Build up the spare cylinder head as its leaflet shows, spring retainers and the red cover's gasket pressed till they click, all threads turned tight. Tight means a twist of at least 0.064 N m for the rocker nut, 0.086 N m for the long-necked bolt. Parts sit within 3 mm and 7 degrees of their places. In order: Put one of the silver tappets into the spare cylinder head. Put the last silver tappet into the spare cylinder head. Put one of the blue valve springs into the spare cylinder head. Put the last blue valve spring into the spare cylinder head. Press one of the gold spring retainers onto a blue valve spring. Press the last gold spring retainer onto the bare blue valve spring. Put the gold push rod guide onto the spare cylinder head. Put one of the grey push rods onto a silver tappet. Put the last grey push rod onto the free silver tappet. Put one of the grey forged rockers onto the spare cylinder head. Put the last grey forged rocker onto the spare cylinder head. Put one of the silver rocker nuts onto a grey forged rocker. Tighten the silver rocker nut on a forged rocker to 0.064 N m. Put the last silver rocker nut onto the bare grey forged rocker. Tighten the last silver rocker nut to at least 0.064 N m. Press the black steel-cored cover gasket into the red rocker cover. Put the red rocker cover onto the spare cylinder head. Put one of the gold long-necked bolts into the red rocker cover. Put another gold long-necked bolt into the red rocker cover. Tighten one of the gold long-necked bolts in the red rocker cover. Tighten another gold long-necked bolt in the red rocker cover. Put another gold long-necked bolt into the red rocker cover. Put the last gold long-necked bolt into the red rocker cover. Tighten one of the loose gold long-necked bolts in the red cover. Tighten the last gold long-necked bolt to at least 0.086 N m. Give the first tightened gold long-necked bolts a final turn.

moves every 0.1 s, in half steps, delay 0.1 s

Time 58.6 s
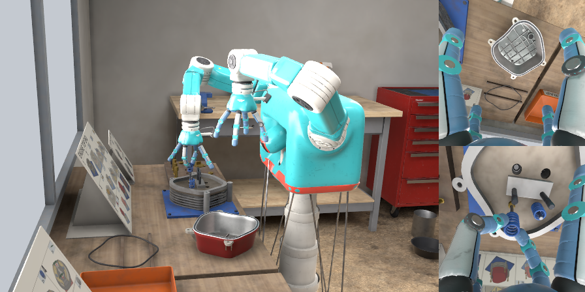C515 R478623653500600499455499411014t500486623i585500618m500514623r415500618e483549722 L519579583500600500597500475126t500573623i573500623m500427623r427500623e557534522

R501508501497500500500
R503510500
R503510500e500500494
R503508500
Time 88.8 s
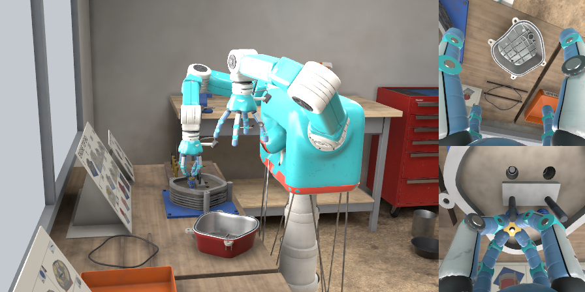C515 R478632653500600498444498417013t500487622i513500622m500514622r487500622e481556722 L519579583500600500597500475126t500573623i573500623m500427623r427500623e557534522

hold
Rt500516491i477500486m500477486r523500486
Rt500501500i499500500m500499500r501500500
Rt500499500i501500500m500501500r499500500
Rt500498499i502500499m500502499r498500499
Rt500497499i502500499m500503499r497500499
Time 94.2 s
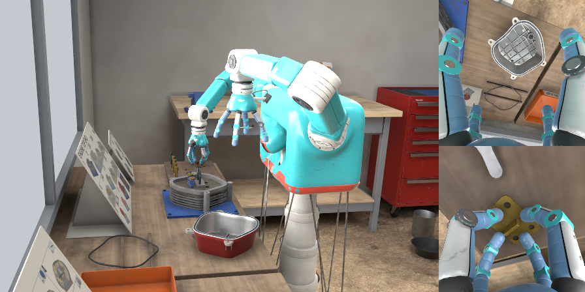C515 R481650747500600500446500584032t500477623i523500623m500523623r478500623e523555789 L519579583500600500597500475126t500573623i573500623m500427623r427500623e557534522

R500496500
Rt500505500i494500500m500495500r505500500
hold
Rt500505500i494500500m500495500r505500500
Rt500505500i494500500m500495500r505500500
Rt500505500i494500500m500495500r505500500
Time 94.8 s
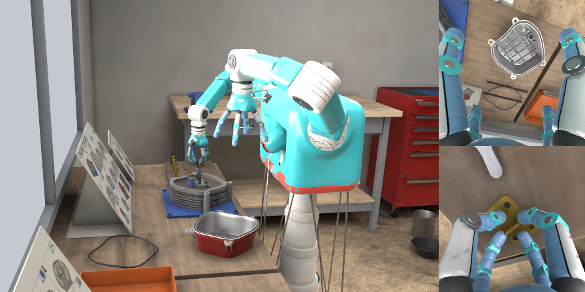C515 R481649747500600500446500584022t500482623i517500624m500518623r482500623e523555789 L519579583500600500597500475126t500573623i573500623m500427623r427500623e557534522

Rt500505500i494500500m500495500r501500500
Rt500505500i499500499m500495500
Rt500505500m500495500
Rt500505500m500495500
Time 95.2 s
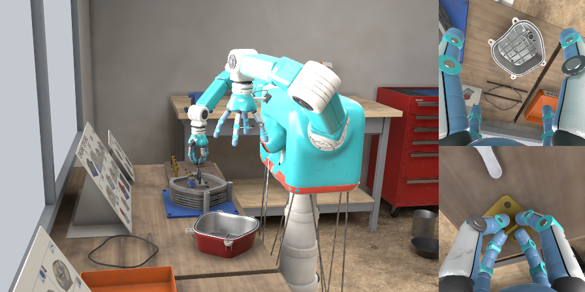C515 R480649747500600500446500584010t500489623i515500624m500513623r482500624e523555789 L519579583500600500597500475126t500573623i573500623m500427623r427500623e557534522

Rt500505500m500494500
Rt500505500m500494500
Rt500505499m500494499
Rt500504497i493500497m500494496r507500497
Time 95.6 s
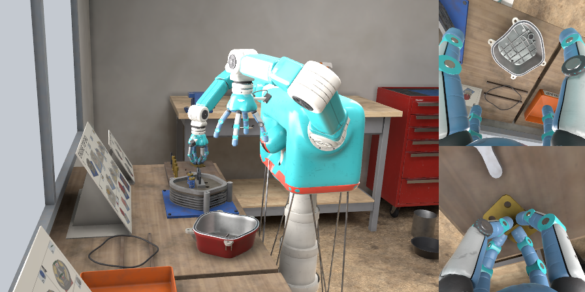C515 R480649747500600500446500584001t500493624i516500624m500508624r482500624e523555789 L519579583500600500597500475126t500573623i573500623m500427623r427500623e557534522

Rt500508494i485500493m500487491r515500493
Rt500513491i479500488m500481486r521500488
Rm500481487
R501488499500498500500
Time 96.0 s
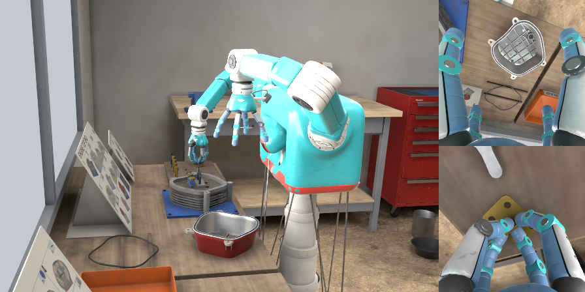C515 R480649747500600500446500584000t500494623i514500623m500506623r484500623e523555789 L519579583500600500597500475126t500573623i573500623m500427623r427500623e557534522

R501470499500492500500
R502462487500482500500
R503466472500472500500
R505474462500466500500
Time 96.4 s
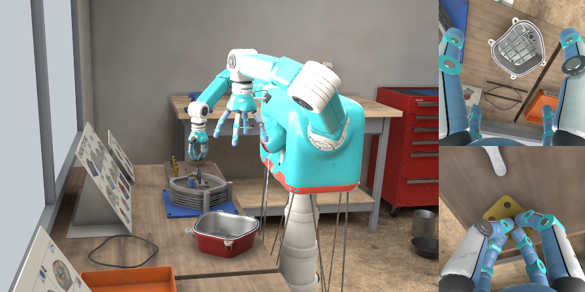C515 R481644745500600500438500579000t500494623i514500623m500506623r484500623e524554789 L519579583500600500597500475126t500573623i573500623m500427623r427500623e557534522

R505478456499464499500
R505478456499464499500
R505478456500464500500
R506478455500464500500
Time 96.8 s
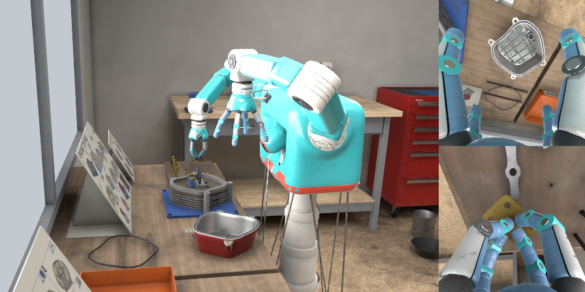C515 R481640735500600500419500559000t500494623i514500623m500506623r484500623e519553786 L519579583500600500597500475126t500573623i573500623m500427623r427500623e557534522

R505478456500464500500
R505478456500464500500e473488478
R505478456500464500500e472486474
R505478456497464500500
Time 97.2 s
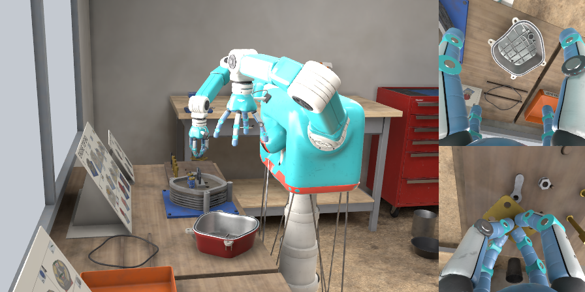C515 R482635725500600500406500535000t500494623i514500623m500506623r484500623e513551782 L519579583500600500597500475126t500573623i573500623m500427623r427500623e557534522

R505480456499464499500
R505480456500464500500
R505478456500464500500
R506478458500464500500
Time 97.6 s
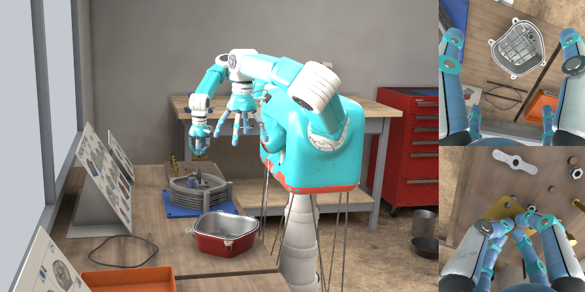C515 R483631716500600500400500508000t500494623i514500623m500506623r484500623e507549776 L519579583500600500597500475126t500573623i573500623m500427623r427500623e557534522

R505478456499466501500
R506478455499466499500
R505478456499464499500
R505478456500464500500
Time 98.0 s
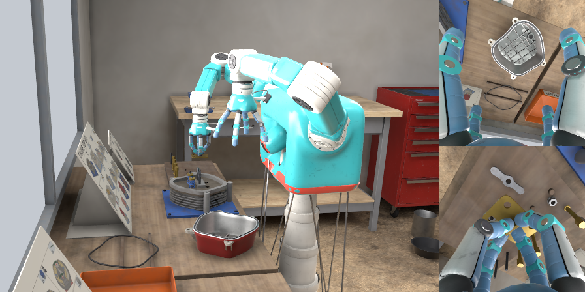C515 R484627706500600500402500481000t500494623i514500623m500506623r484500623e502548770 L519579583500600500597500475126t500573623i573500623m500427623r427500623e557534522

R505478456500464500500e477484461
R505480456500464500500
R505480456499466501500
R505482456499466501500
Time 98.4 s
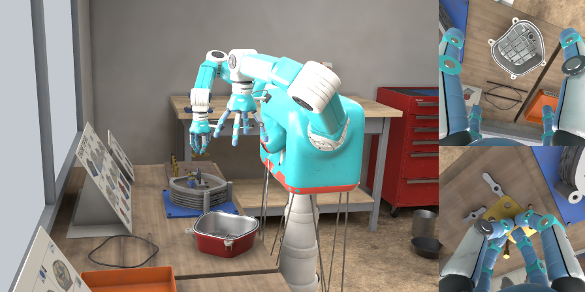C515 R485623696500600500411500454000t500494623i514500623m500506623r484500623e497545762 L519579583500600500597500475126t500573623i573500623m500427623r427500623e557534522

R505484456500464500500
R506484455500464500500
R506484455499464499500
R506486455499464499500
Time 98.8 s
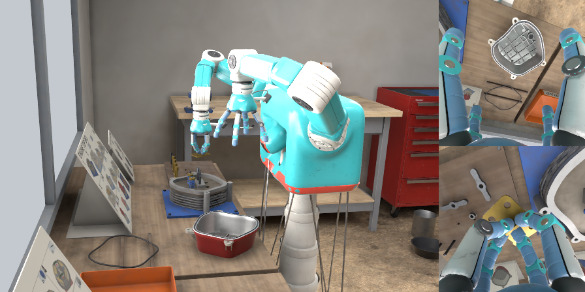C515 R486620686500600500427500432000t500494623i514500623m500506623r484500623e492544753 L519579583500600500597500475126t500573623i573500623m500427623r427500623e557534522

R505490453500464500500
R505490453500464500500
R505492453500466500500e485496453
R505492453499466501500
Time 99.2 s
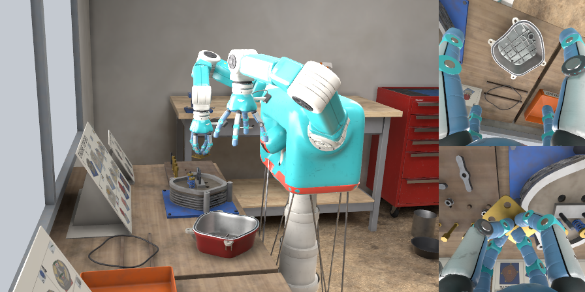C515 R487618676500600500448500415000t500494623i514500623m500506623r484500623e488544743 L519579583500600500597500475126t500573623i573500623m500427623r427500623e557534522

R508494453499464501500
R508496453500464500500
R505498453500464500500i480499488r519499490
R505498453499464499500
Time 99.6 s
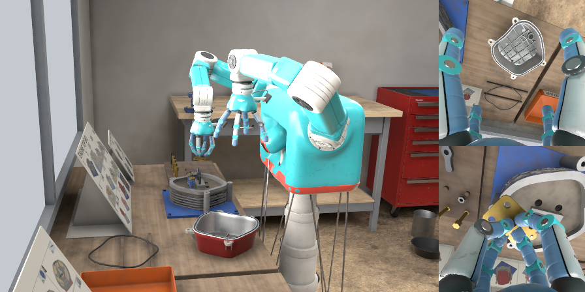C515 R488617665500600500473500404000t500494623i514500623m500506623r484500623e485545733 L519579583500600500597500475126t500573623i573500623m500427623r427500623e557534522

R506498452499464499500
R506496452499464501500
R506496452499464501500
R505504459500468500500e498506458
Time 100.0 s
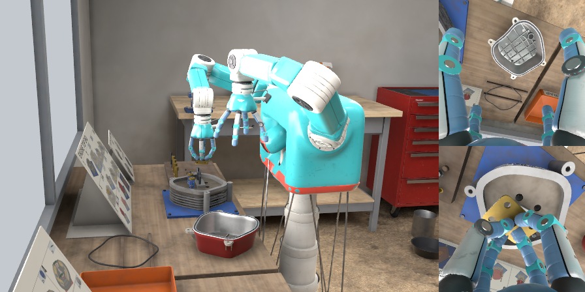C515 R489617654500600500501500400000t500494623i514500623m500506623r484500623e484548723 L519579583500600500597500475126t500573623i573500623m500427623r427500623e557534522

R503514475500472500500
R502514487500480500500
R501508496
R503500500499498501500
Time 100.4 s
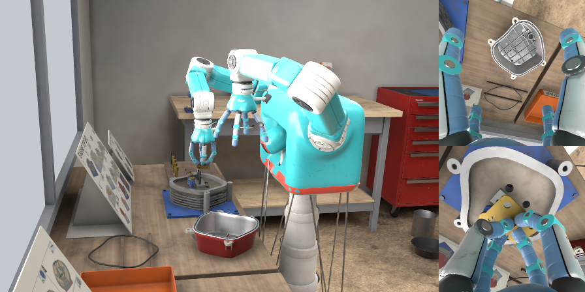C515 R489620649500600500519500402000t500494623i514500623m500506623r484500623e483550719 L519579583500600500597500475126t500573623i573500623m500427623r427500623e557534522

hold
R501496501500500500500
hold
hold
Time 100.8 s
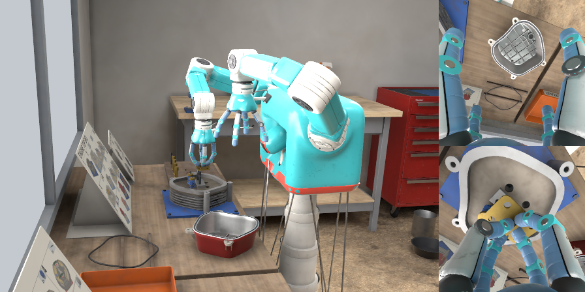C515 R489620649500600500519500402000t500494623i514500623m500506623r484500623e483550719 L519579583500600500597500475126t500573623i573500623m500427623r427500623e557534522

R503500500
R504504501496500501500
R504508501
R503508500
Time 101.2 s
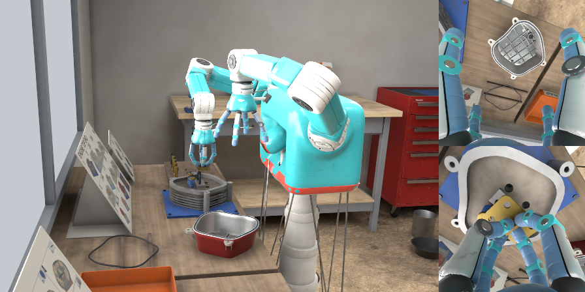C515 R489621649500600498519498402000t500494623i514500623m500506623r484500623e483550720 L519579583500600500597500475126t500573623i573500623m500427623r427500623e557534522

R501508499
R501508499
R501508501i480499489r519499490
R501508501i480499489r519499490
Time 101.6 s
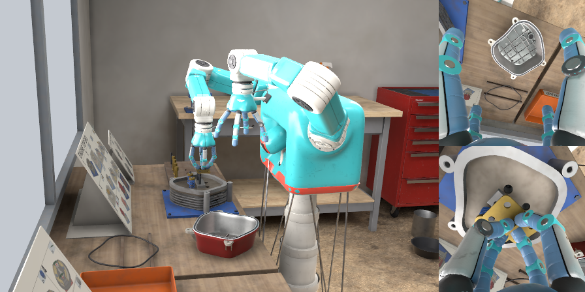C515 R489624649500600498519498402000t500494623i514500623m500506623r484500623e482552719 L519579583500600500597500475126t500573623i573500623m500427623r427500623e557534522

R503508500i480499489r519499490
R501508499i480499488r519499490
R501508499i480499488r519499490
R501508501i480499488r519499490
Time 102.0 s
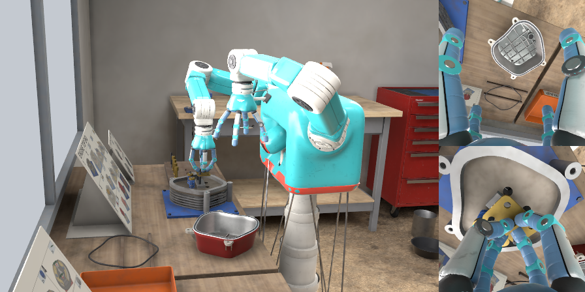C515 R489626649499600498519498402000t500494623i514500623m500506623r484500623e482553719 L519579583500600500597500475126t500573623i573500623m500427623r427500623e557534522

R501508501i480499488r519499490
R501508501i480499488r519499490
R501508499i480499489r519499490
R501508499499498501500i480499489r519498490
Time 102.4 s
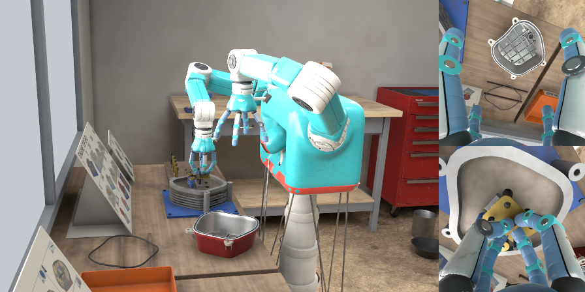C515 R489629649500600498519498402000t500494623i514500623m500506623r484500623e482555719 L519579583500600500597500475126t500573623i573500623m500427623r427500623e557534522

R503508500i480498488r519498490
R503508500i480498488r519498490
R501508499i480498488r519498490
R500508500i480498488r519498490
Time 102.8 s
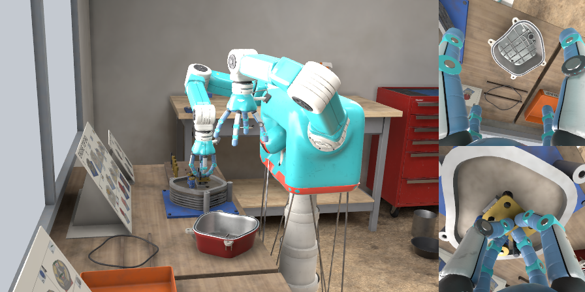C515 R489631649499600497520498402000t500494623i514500623m500506623r484500623e481556718 L519579583500600500597500475126t500573623i573500623m500427623r427500623e557534522

R503508500i480498488r519498490
R503508500i480498488r519498490
R501506499i480498488r519498490
Ri480498488r519498490
